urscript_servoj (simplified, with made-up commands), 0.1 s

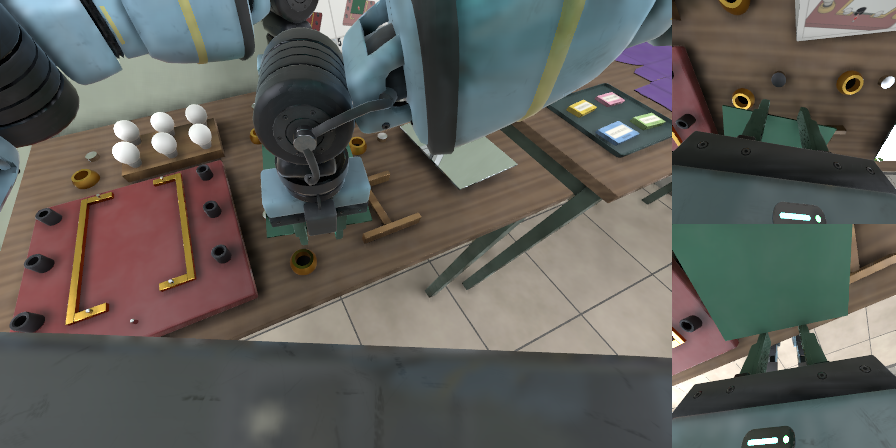R joints 148 6 -108 110 -70 69 83, 387 30 907, 3 0 -100, 22 -98 1, 40. L joints 131 13 -99 64 102 -89 62, 621 83 909, -2 0 -100, 22 -98 -1, 40. Torso joints 342. Base. Camera 205 2 1227, 52 2 -85, 4 -100 0
right: servoj([2.5849, 0.1101, -1.8772, 1.9122, -1.2219, 1.2113, 1.4475])
right: rq_move(162)
left: servoj([2.2887, 0.2248, -1.7361, 1.1088, 1.7852, -1.5454, 1.0882])
left: rq_move(162)
set_torso([0.342])
set_base([0.000, 0.000, 0.0000])

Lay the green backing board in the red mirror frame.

right: servoj([2.5903, 0.1115, -1.8798, 1.9061, -1.2427, 1.2038, 1.4502])
left: servoj([2.2850, 0.2245, -1.7301, 1.1191, 1.8051, -1.5561, 1.0935])
set_base([0.004, 0.024, 0.1051])
